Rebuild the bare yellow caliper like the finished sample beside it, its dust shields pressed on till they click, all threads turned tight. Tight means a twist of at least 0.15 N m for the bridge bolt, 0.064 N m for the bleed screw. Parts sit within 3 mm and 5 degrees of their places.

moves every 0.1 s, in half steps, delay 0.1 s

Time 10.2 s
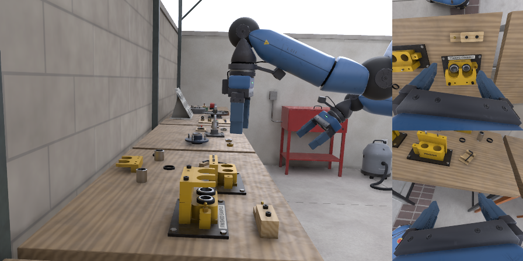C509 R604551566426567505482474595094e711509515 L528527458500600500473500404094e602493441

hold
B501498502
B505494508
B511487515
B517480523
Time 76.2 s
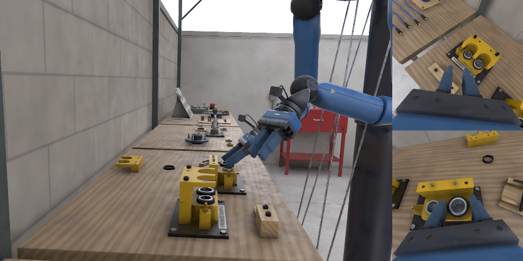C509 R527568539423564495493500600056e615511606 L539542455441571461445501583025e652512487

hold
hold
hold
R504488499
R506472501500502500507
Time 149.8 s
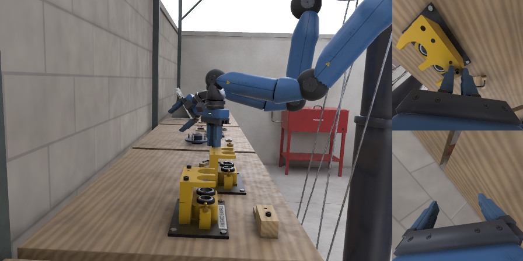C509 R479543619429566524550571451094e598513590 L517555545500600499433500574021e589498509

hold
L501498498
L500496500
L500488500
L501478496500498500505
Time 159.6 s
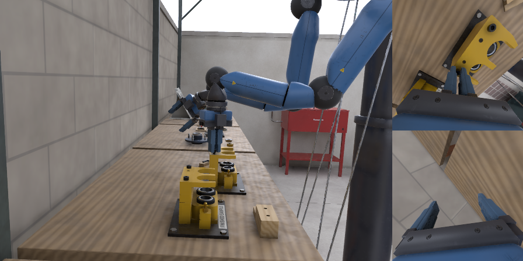C509 R479543619429566524550571451094e598513590 L516554518500600500596501527011e593503497

L502504501501610498500
L504504501500610500500
L504504501500608500500
L504504501499610498500
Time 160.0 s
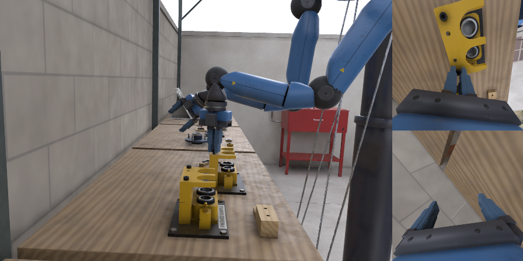C509 R479543619429566524550571451094e598513590 L516554518499600500585501448011e593503497

L504504501499610498500
L504504501500610500500
L504504501500608500500
L504504501499608498500
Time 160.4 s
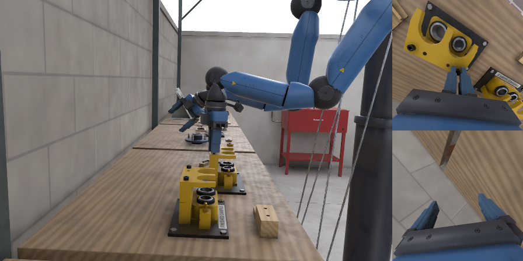C509 R479543619429566524550571451094e598513590 L516554518499600500519500402011e593503497

L504504501499610498500
L504504499499610498500
L504504499500610500500
L504504499500610500500
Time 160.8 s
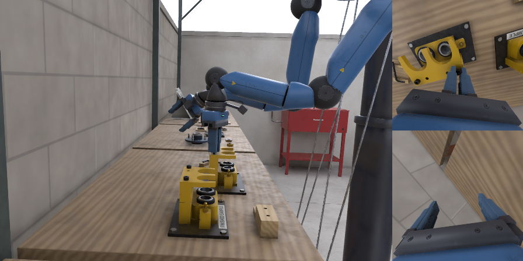C509 R479543619429566524550571451094e598513590 L516554518500600500442500419011e593503497

L504504499498608500500
L502504499498608499500
L502504499499608498500
L502504499499610498500
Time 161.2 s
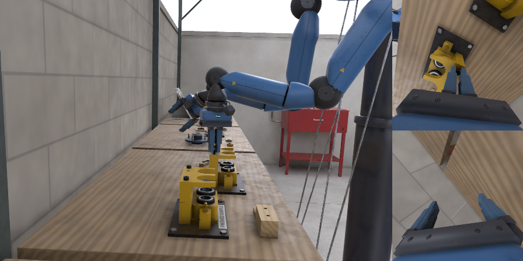C509 R479543619429566524550571451094e598513590 L516554518499600500401499488011e593503497

L502504499498610499500
L502504499500608500500
L502504499500608500500
L502504499500610500500
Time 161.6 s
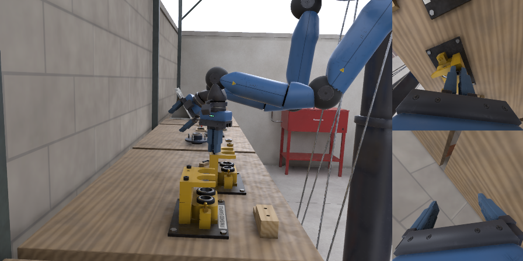C509 R479543619429566524550571451094e598513590 L517554518500600500423500564011e593503497

L502504499498610499500
L502504501498600499510
L502504501501558498509
L502504501501508498500
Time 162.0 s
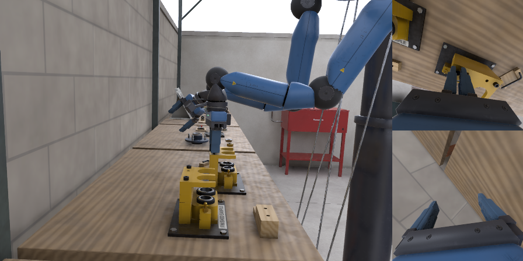C509 R479543619429566524550571451094e598513590 L517554518499600500493500600011e594503497

L500502500500454500500
L500498500500414500500
L500498500500398500500
L500498500500394500500
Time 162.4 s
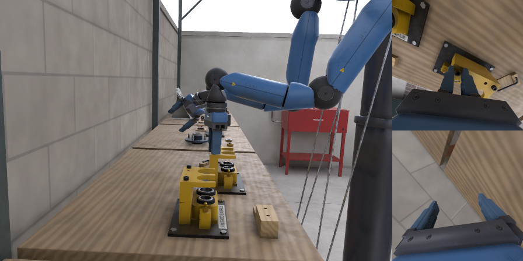C509 R479543619429566524550571451094e598513590 L517555518500600500466500594020e593503497

L500498500500394500500
L500498500500394500500
L500500500500392500500
L502500501500394500500
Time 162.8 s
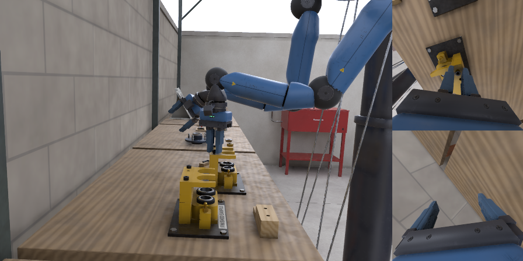C509 R479543619429566524550571451094e598513590 L517554518500600500409500540020e593503497

L502500501500394500500
L500500500500394500500
L501500498500394500500
L501498498500394500500
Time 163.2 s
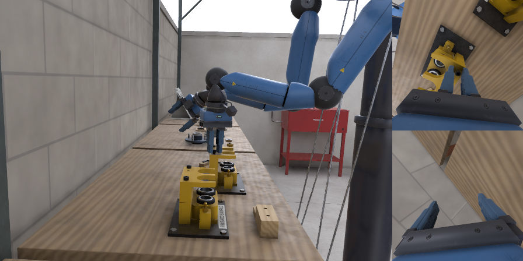C509 R479543619429566524550571451094e598513590 L517555518500600500408500461020e594503497

L500498500500394500500
L500500500500394500500
L502500501500394500500
L502500501500394500500
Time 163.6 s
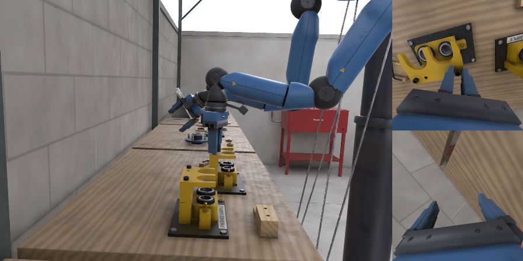C509 R479543619429566524550571451094e598513590 L517554518500600500465500406020e594503497

L500500500500394500500
L500498500500394500500
L500498500500394500500
L500500500500394500500
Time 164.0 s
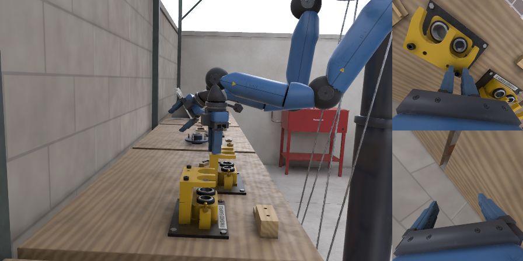C509 R479543619429566524550571451094e598513590 L517554518500600499544500410020e593503497

L500500500500394500500
L500498500499394502500
L500498500499394502500
L500500500502394501500
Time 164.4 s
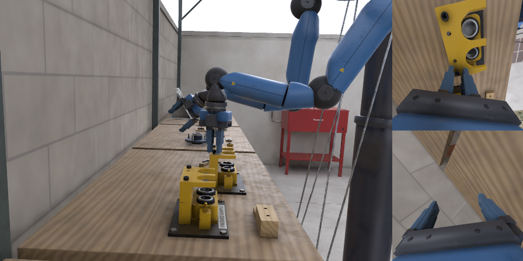C509 R479543619429566524550571451094e598513590 L517554518500600499595500469020e593503497

L500500500502394501500
L500500500500394500500
L502500501500394500500
L502498501500400500480
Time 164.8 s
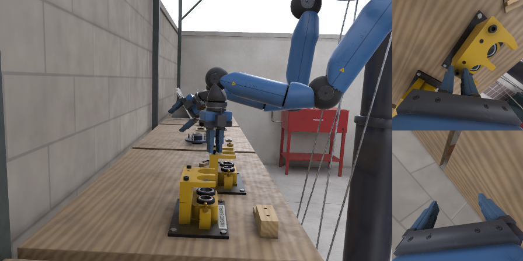C509 R479543619429566524550571451094e598513590 L517554518500600500588500548020e593503497

L500498500500434500500
L500500500500470500500
hold
hold
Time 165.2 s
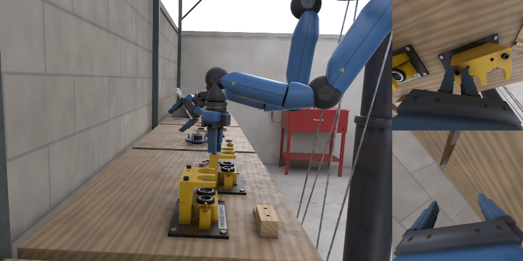C509 R479543619429566524550571451094e598513590 L517554518500600500553500585015e593503497

hold
hold
hold
L502500501500546500500
L502500501500592500500
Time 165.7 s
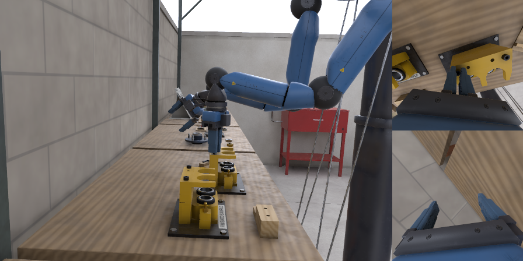C509 R479543619429566524550571451094e598513590 L517554518500600500552500585012e593503497

L502500501500606500500
L502500501500608500500
L502500501500608500500
L502500501500608500500
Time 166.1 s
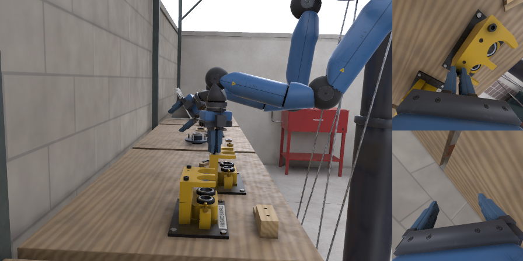C509 R478543619429566524550571451094e598513590 L516554518500600500596500527012e593503497

L502500501500608500500
L502500501500608500500
L504500501500608500500
L504500501498610499500
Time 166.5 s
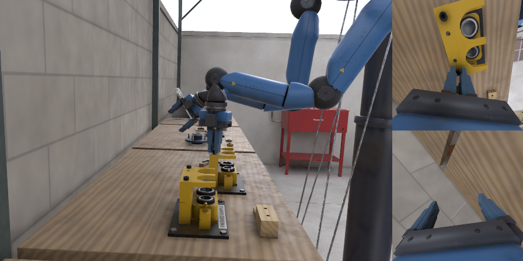C509 R478543619429566524550571451094e598513590 L516554518500600500585500448012e593503497

L504500501498610499500
L504500501501608498500
L504500501501608498500
L504500501499608498500
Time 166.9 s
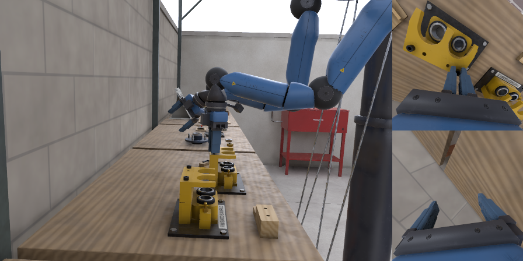C509 R478543619429566524550571451094e598513590 L516554518499600500519500402012e593503497

L504500501498608499500
L504500501500608500500
L504500499501608498500
L504500499499608498500
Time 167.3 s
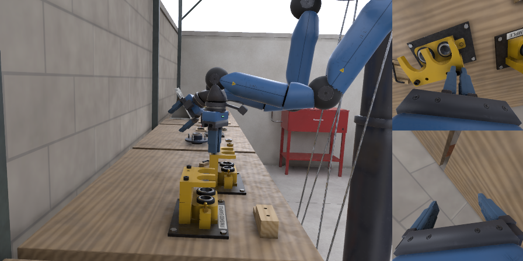C509 R478543619429566524550571451094e598513590 L516554518499600500441500419012e594503497

L504500499498608499500
L502500499500608500500
L502500499501608498500
L502500499500608500500
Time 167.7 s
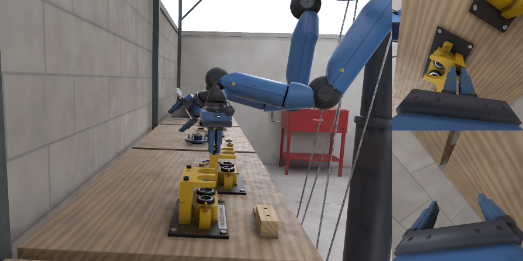C509 R478543619429566524550571451094e598513590 L516554518500600500401500488012e594503497

L502500499500608500500
L502500499498608500500
L502500499498608499500
L502500501498606499500
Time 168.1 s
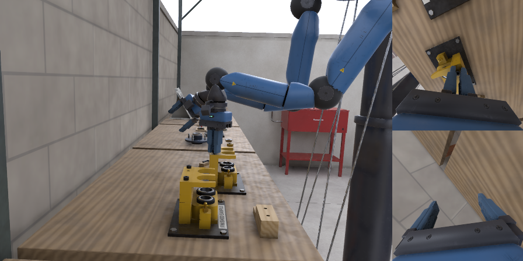C509 R479543619429566524550571451094e598513590 L517555518500600500424500565012e594503497

L502500501501606498500
L502500501501600498510
L502500501500558500508
L502500501500506500500
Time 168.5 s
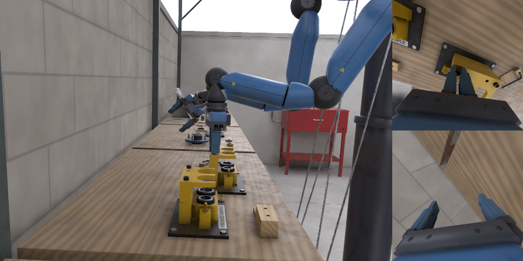C509 R479543619429566524550571451094e598513590 L517555518500600500493500600012e593503497

L502500501500452500500
L500498500500414500500
L500498500500398500500
L498498499500394500500
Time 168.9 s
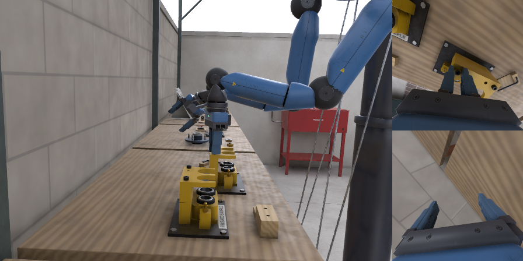C509 R479543619429566524550571451094e598513590 L517555518500600500466500594020e594503497

L498500499500394500500
L500500500500394500500
L502500501500394500500
L502498501500394500500
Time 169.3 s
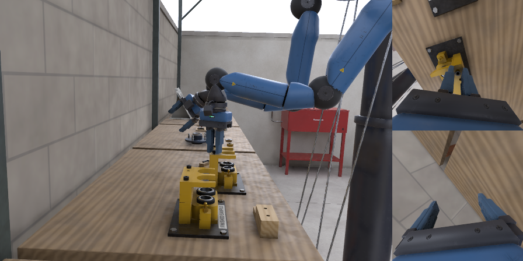C509 R479543619429566524550571451094e598513590 L517555518500600500409500540020e593503497

L500498500500394500500
L500500500500394500500
L500500500500392500500
L500500500500394500500
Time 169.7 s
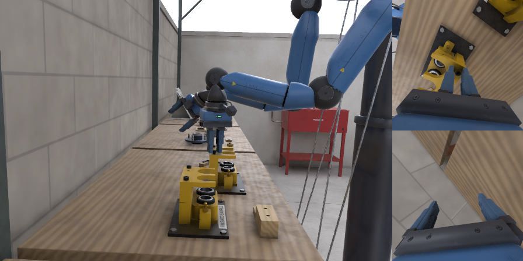C509 R479543619429566524550571451094e598513590 L517555518500600500408500462020e593503497

L500500500500394500500
L500500500500394500500
L500498500500394500500
L501498498500394500500
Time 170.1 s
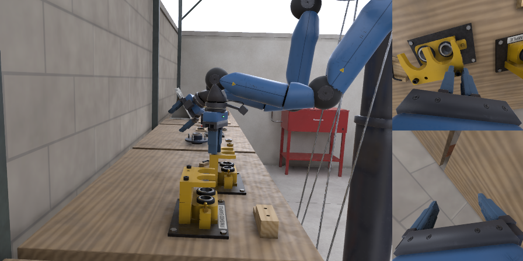C509 R479543619429566524550571451094e598513590 L517555518500600500465500406020e593503497

L501500498500394500500
L500500500500394500500
L502500501500394500500
L502500501500394500500
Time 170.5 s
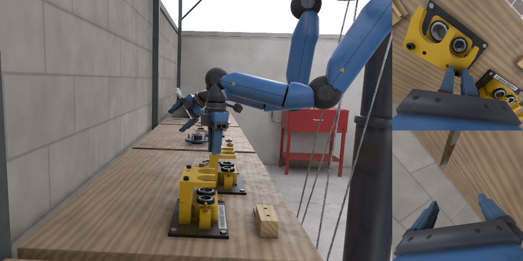C509 R479543619429566524550571451094e598513590 L517555518500600500543500410020e593503497

L500500500499392502500
L500498500499394502500
L500498500500394500500
L500500500500394500500
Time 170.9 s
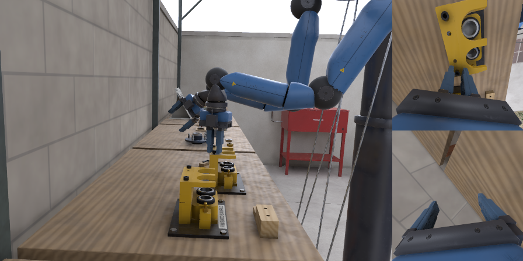C509 R479543619429566524550571451094e598513590 L517555518500600500595500470020e594503497

L500500500500394500500
L502500501500394500500
L500498500500394500500
L500498500499400502480
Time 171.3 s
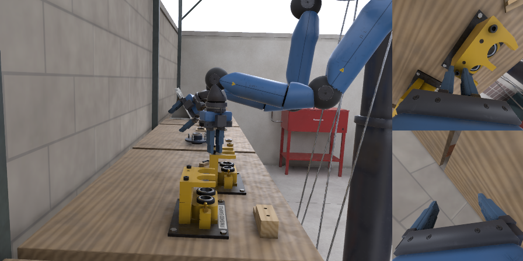C509 R479543619429566524550571451094e598513590 L517555518500600500588500548020e593503497

L500500500499434502500
L502500501500472500500
hold
L500500500500498500500
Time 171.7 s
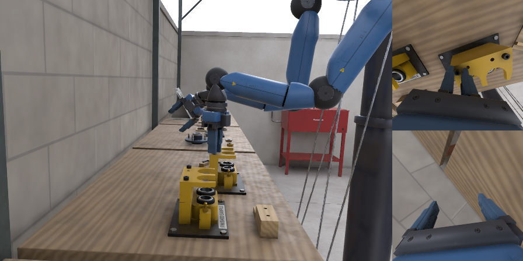C509 R479543619429566524550571451094e598513590 L517555518500600499553500585017e593503497

hold
hold
hold
hold
L499500502500546500500
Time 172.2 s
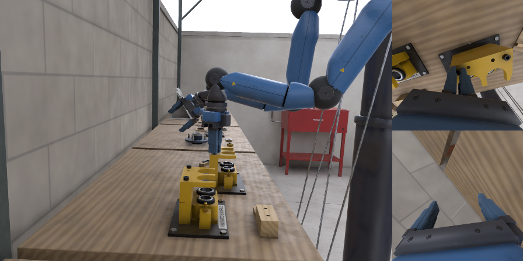C509 R479543619429566524550571451094e598513590 L517555518500600499552501585011e593503497

L499500502500592500500
L501500502500608500500
L501500502501610498500
L501500502501610498500
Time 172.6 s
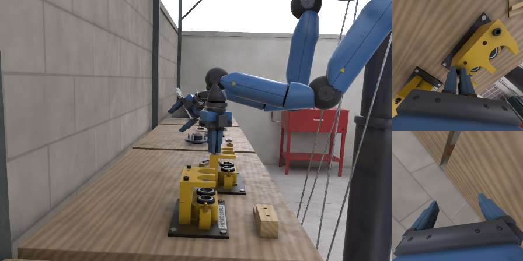C509 R479543619429566524550571451094e598513590 L517555518500600499593501537011e593503497

L501500502500608500500
L503500503501610498500
L503500503501610498500
L503500503501610498500
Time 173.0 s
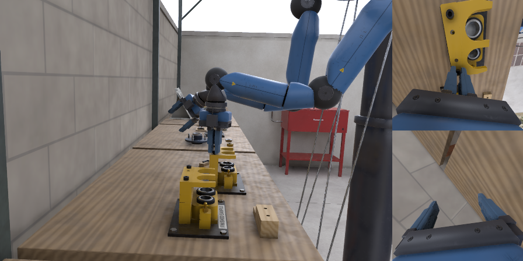C509 R478543619429566524550571451094e598513590 L516555518500600499590500457011e593503497

L503500503501610498500
L504500501501610498500
L504500501501608498500
L504500501500610498500
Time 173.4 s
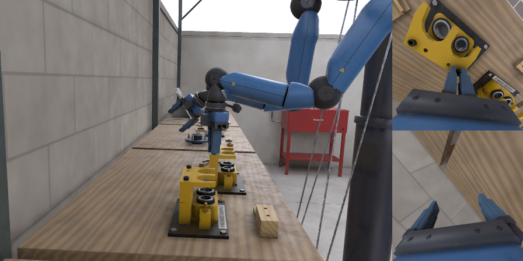C509 R478543619429566524550571451094e598513590 L516555518499600500530500405011e593503497

L504500501500610498500
L504500501499610498500
L504500501498608499500
L504500499500608500500
